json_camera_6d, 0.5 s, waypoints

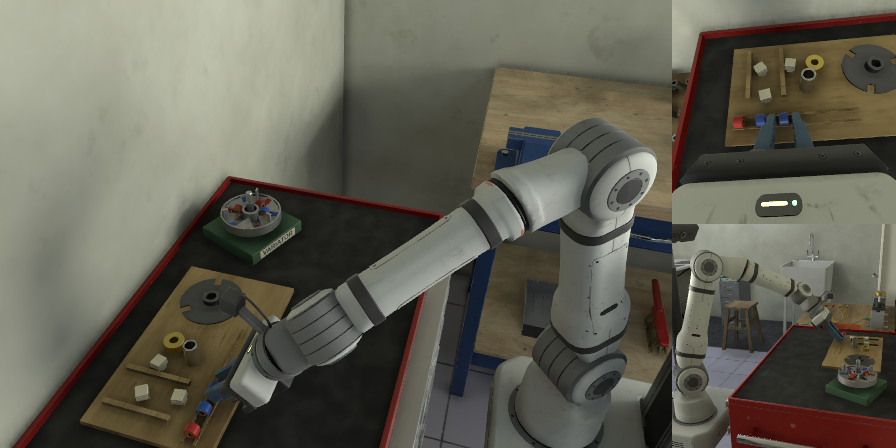R -158 220 811, -65 46 61, 28 -60 75, 23. Base. Camera 708, 0 -78 -62
{"arm": {"position": [-0.158, 0.220, 0.811], "rotation": [-0.708, -0.657, -0.259, 0.281, -0.599, 0.750], "gripper": 0.023}, "base": [0.000, 0.000, 0.000]}

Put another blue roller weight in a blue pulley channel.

{"arm": {"position": [-0.164, 0.221, 0.815], "rotation": [-0.710, -0.659, -0.247, 0.288, -0.593, 0.752], "gripper": 0.010}, "base": [0.000, 0.000, 0.001]}
